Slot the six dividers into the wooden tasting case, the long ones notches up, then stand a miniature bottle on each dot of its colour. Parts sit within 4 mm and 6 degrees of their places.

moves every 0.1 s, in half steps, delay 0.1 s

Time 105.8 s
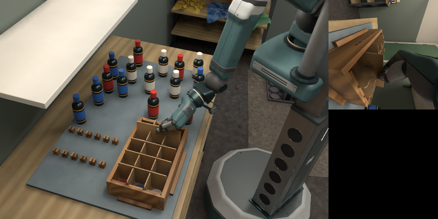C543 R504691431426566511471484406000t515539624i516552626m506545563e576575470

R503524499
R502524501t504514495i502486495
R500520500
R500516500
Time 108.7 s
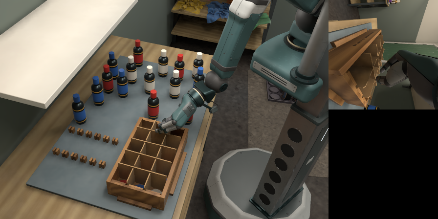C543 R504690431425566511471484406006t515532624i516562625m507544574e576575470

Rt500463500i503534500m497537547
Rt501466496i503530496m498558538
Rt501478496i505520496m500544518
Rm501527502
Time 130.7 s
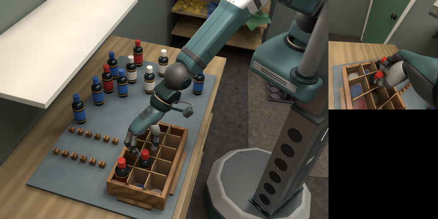C543 R493679400507598483407500464033t516523625i522570626m504571626e575580465

R519464574500508500500
R525488597500512500500
R526502609500514500500
R526504611500516500500
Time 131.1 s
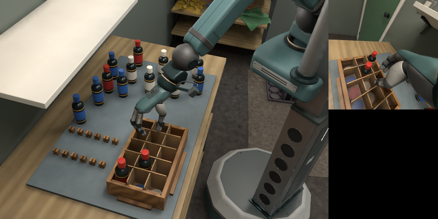C543 R498674416505598482404500471033t516523625i522570626m504571626e580569472

R526504611500516500500
R526504611501518498500
R526504611501518498500
R526504611501518498500
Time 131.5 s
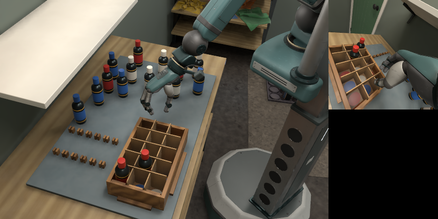C543 R503675439503598480402500483033t516523625i522570626m504571626e584561482

R527504613500520500500
R527502613500520500500
R525502613501522498500
R525504613501522498500
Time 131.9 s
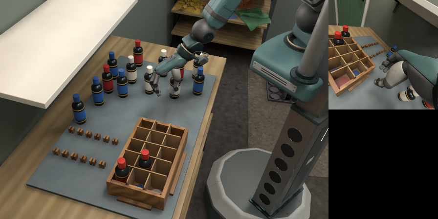C543 R509675459500598480400499495033t516523625i522570626m504571626e589555491

R525504613500524500500
R524504614500524500500
R525504613500524500500
R525504608500524500500
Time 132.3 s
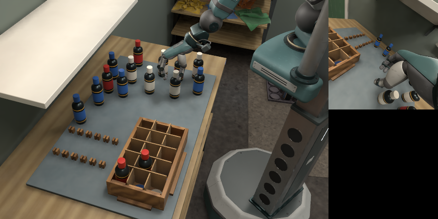C543 R515676484497598479401500514033t516523625i522570626m504571626e592552500

R522502594500522500500
R516502575501516498500
R509506544501510498500
R503512520
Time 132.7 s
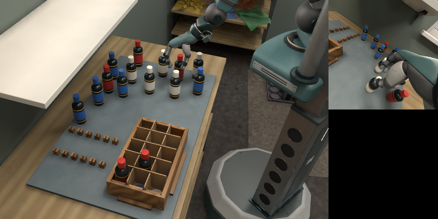C543 R519677501494598480404500528033t516523625i522570626m504571626e595550506

hold
hold
hold
hold
hold
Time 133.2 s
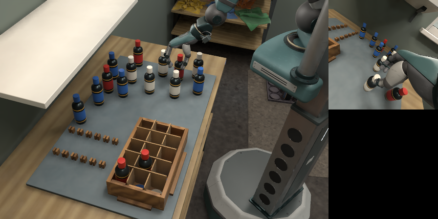C543 R519678502494598480404500529033t516523625i522570626m504571626e594550507

R500510500
R500520500t499508500i500494500m500494500
R498530499
R498534499i500494500m500494500
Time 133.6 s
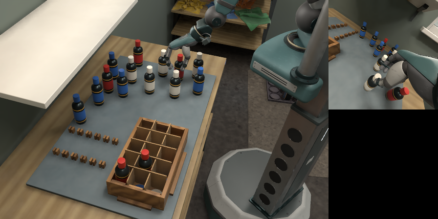C543 R519681502494598480404500529027t515526625i522568626m504568626e592552507

R500532500t500507500i500494500m500494500
R502524501t500501500i500494500m500494500
R502514501t500502499i499498499m500499499
Rt501507498i499497499m500499499
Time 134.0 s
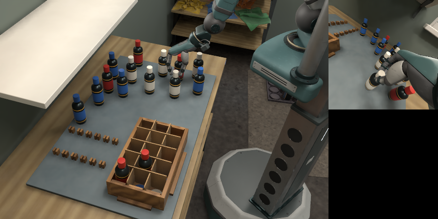C543 R519686502494598480404500529017t515529626i522562626m504562626e586555507

Rt501512496i499496498
Rt501511497i500495498
Ri500494498m500498499
Rt500509498
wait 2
R499486497
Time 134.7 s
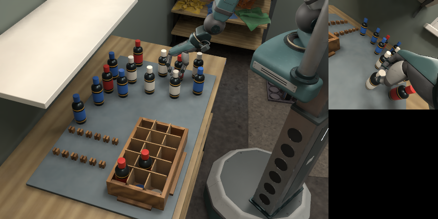C543 R519687502494598480404500529016t515532624i522563625m504563625e586555507

R500470489500496500500
R502460462500490500500
R503456432500484500500
R503454413500478500500
